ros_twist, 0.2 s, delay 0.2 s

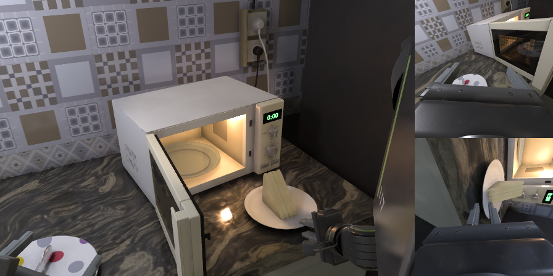R 224 -423 37, 57 -66 -50, 32 -38 87, 21. L 589 -35 208, 26 -95 -17, -93 -19 -32, 110. Camera 203 255 617, 34 -83 -45, -93 -36 -3

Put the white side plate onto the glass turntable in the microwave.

right_twist: {linear: {x: 0.036, y: -0.041, z: -0.017}, angular: {x: -0.01, y: -0.01, z: 0.02}}
right_gripper: {position: 0.021}
left_twist: {linear: {x: -0.002, y: 0.002, z: 0.001}, angular: {x: 0.00, y: 0.00, z: 0.00}}
left_gripper: {position: 0.110}
